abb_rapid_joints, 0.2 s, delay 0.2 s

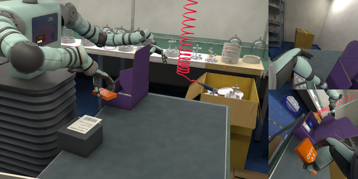R joints 75 53 -85 130 53 -66 56, 397 -52 935, 29 -13 -95, 42 91 0, 50, tips 13 8 104, 17 70 105, 4 71 105. L joints 18 53 -1 91 119 -64 35, 517 307 995, 1 -87 -49, -100 -1 0, 81, tips 13 10 103, 18 -88 105, 3 -89 106. Torso joints 281. Base. Camera 842 -1044 1416, -28 88 -39, 95 32 4
T_ROB_R: MoveAbsJ [75.3,53.3,-84.5,130.0,53.1,-65.8,55.6], vmax, fine, tool0;
T_ROB_R: g_MoveTo 49.6;
T_ROB_R: Set_thumb [12.5,8.4,104.2];
T_ROB_R: Set_index [17.2,70.2,105.0];
T_ROB_R: Set_middle [3.7,71.1,105.3];
T_ROB_L: MoveAbsJ [18.3,52.8,-0.8,90.9,119.4,-63.5,35.4], vmax, fine, tool0;
T_ROB_L: g_MoveTo 80.6;
T_ROB_L: Set_thumb [12.8,10.2,103.3];
T_ROB_L: Set_index [17.7,-87.7,104.7];
T_ROB_L: Set_middle [3.3,-89.1,105.6];
Set_torso [281.1];
Set_base [0.0,0.0,0.0];

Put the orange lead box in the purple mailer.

T_ROB_R: MoveAbsJ [78.6,36.5,-84.6,124.1,55.6,-71.4,57.3], vmax, fine, tool0;
T_ROB_R: g_MoveTo 34.7;
T_ROB_R: Set_thumb [13.0,22.4,102.6];
T_ROB_R: Set_index [17.1,59.7,104.1];
T_ROB_R: Set_middle [3.7,66.8,104.9];
T_ROB_L: MoveAbsJ [18.3,52.8,-0.8,90.9,119.5,-63.5,35.3], vmax, fine, tool0;
T_ROB_L: Set_thumb [12.9,10.5,103.6];
T_ROB_L: Set_index [17.7,-89.6,104.8];
T_ROB_L: Set_middle [3.4,-89.3,105.5];
Set_base [0.0,0.1,0.0];
